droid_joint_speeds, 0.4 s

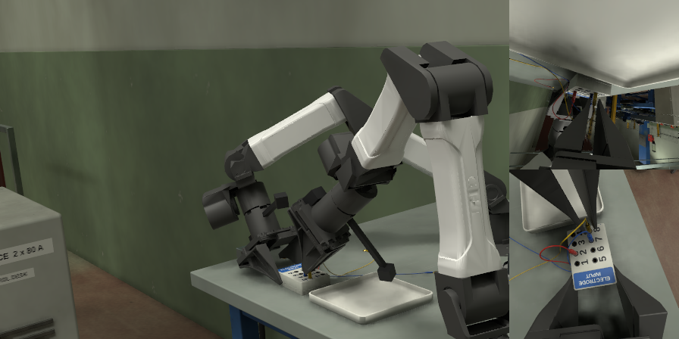R joints 20 56 59 81 60 60, 404 -47 14, -39 38 -84, 69 72 1, 60. L joints 51 8 127 -1 111 19, 358 3 45, 71 -31 -64, 40 92 -1, 13. Camera 10 1286 491, 31 -93 -20, -95 -30 -9

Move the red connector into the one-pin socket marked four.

[0.00, 0.00, 0.00, 0.00, 0.00, 0.00, 0.34, 0.07, -0.09, -0.04, 0.20, 0.08, 0.06, 0.83]
